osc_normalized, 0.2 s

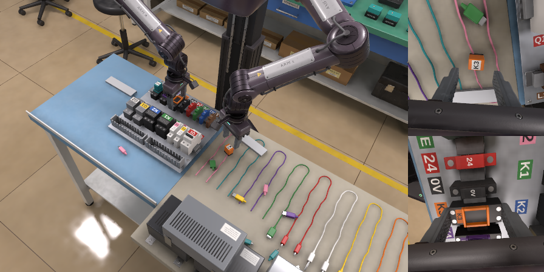R 319 -41 838, 0 0 -100, 100 0 0, 71. L 383 251 880, 0 0 -100, -34 -94 0, 50. Base. Camera 1030 537 1813, -51 -32 -80, -57 82 4

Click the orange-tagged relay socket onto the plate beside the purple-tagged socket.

[-0.003, -0.003, -0.009, 0.000, 0.000, 0.000, -0.11, 0.000, 0.000, 0.000, 0.000, 0.000, 0.000, 0.08, 0.000, 0.000, 0.000]
